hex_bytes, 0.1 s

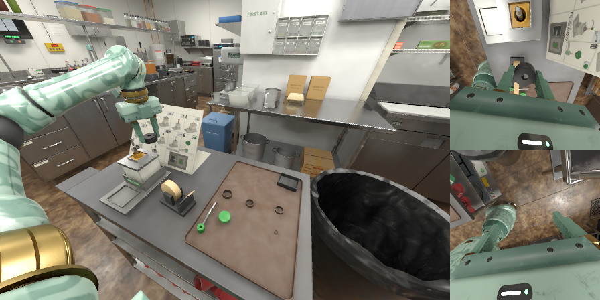R 522 200 -91, 0 100 0, 85 0 -52, 110. L -257 247 450, 1 100 0, 66 -1 75, 42. Base. Head 31 34. Camera 497, 0 56 83, 100 0 0

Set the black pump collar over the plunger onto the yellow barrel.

8008008008008008000009047B77F680680572CA79800800800800800
